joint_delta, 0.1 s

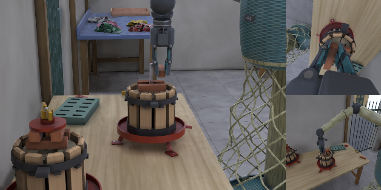R joints 113 5 58 90 -64 -62 5, 720 170 1018, 0 0 -100, 92 -39 0, 25. Torso joints 719. Base. Camera 1421 1437 1363, -42 -86 -29, -90 44 0

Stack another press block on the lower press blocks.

R499499497502496505503475 B500500500
